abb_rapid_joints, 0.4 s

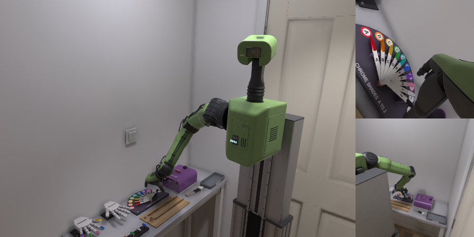R joints -51 56 94 -61 94, 98 -587 78, -38 -20 -90, 45 -89 1, 71, tips 15 -11 123, 15 105 124, 7 44 75, -10 41 66. Torso joints 885. Base. Camera 946 558 902, -64 -72 -26, -75 66 3
MoveAbsJ [-51.1,55.8,93.6,-61.5,94.1], vmax, fine, tool0;
g_MoveTo 70.6;
Set_thumb [14.7,-11.3,123.3];
Set_index [15.0,105.0,123.9];
Set_middle [6.6,43.6,74.5];
Set_ring [-9.9,40.7,65.6];
Set_torso [884.8];
Set_base [0.0,0.0,0.0];

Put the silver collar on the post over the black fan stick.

MoveAbsJ [-49.7,55.7,96.7,-67.2,96.5], vmax, fine, tool0;
g_MoveTo 56.9;
Set_thumb [15.4,-1.2,124.0];
Set_index [15.0,94.3,124.8];
Set_ring [-9.9,40.7,65.7];
